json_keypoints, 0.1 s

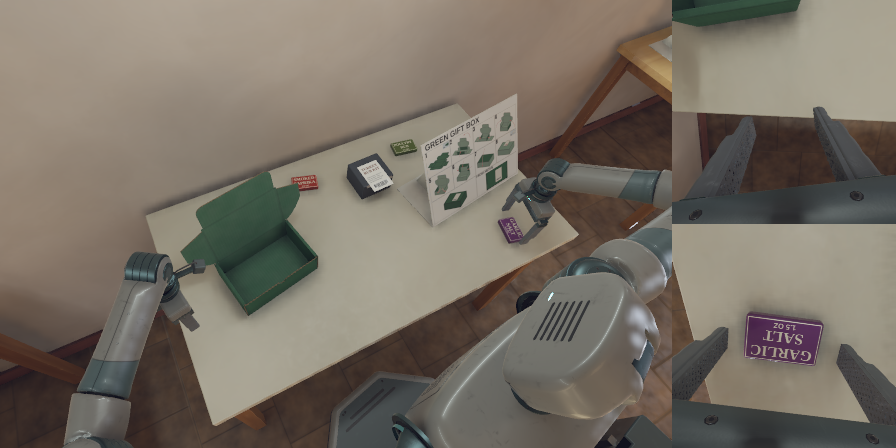R 298 -643 46, 0 0 -100, 90 -44 0, 120. L 624 334 159, 0 0 -100, -100 0 0, 64. Base. Camera 159 279 1149, 38 -35 -85, -62 -78 4
{"right": {"points": [298.9, -643.0, 165.7, 235.6, -611.9, 46.0, 361.4, -673.5, 45.4]}, "left": {"points": [624.0, 334.4, 279.5, 581.4, 334.2, 159.6, 665.8, 334.0, 159.3]}, "base": [0.0, 0.0, 0.000]}

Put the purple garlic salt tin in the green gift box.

{"right": {"points": [297.7, -643.3, 136.3, 236.3, -612.9, 16.6, 358.4, -672.9, 16.0]}, "left": {"points": [624.0, 334.6, 279.8, 581.4, 334.3, 160.0, 665.9, 334.0, 159.7]}, "base": [0.0, 0.1, 0.000]}
